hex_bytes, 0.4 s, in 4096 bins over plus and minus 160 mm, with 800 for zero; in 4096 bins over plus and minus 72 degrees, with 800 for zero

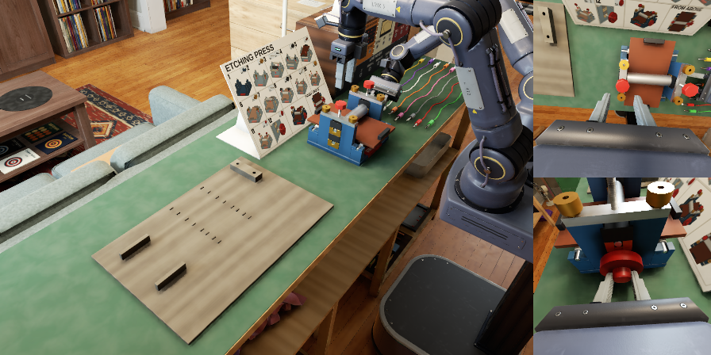R 361 726 1234, -49 64 -59, -77 0 64, 31. L 221 521 1060, 0 100 0, 64 0 77, 41. Base. Camera 773, 1 64 77, 100 -1 0

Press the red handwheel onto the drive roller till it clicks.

8047FF8047FE7FB8019A58008047FF800800800A09800800800
